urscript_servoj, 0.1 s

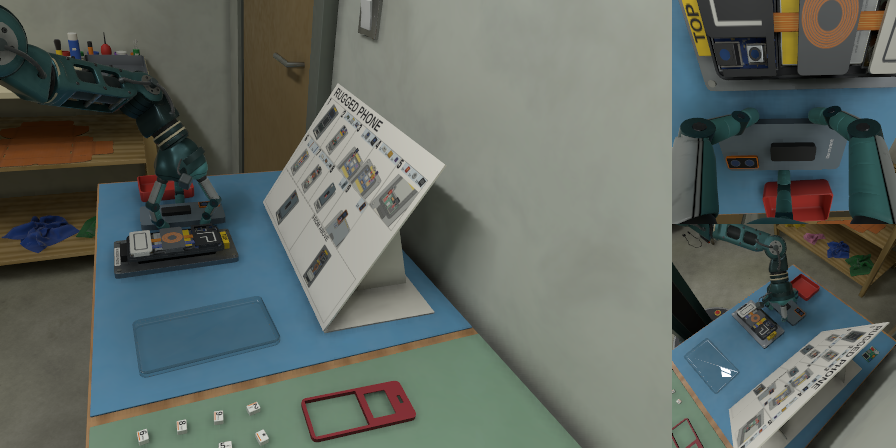R joints -20 29 42 -42 -64 -93, 530 95 16, -1 1 -100, -64 77 1, 89, tips 0 -42 151, 36 21 152, -65 37 151. Torso joints 813. Base. Camera 178 -693 498, 61 62 -49, 75 -66 9
servoj([-0.3472, 0.5095, 0.7383, -0.7275, -1.1107, -1.6256])
rq_move(102)
set_thumb([0.000, -0.042, 0.151])
set_index([0.036, 0.021, 0.152])
set_middle([-0.065, 0.037, 0.151])
set_torso([0.813])
set_base([0.000, 0.000, 0.0000])

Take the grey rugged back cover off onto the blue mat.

rq_move(44)
set_thumb([0.000, -0.065, 0.152])
set_index([0.056, 0.033, 0.152])
set_middle([-0.074, 0.042, 0.152])
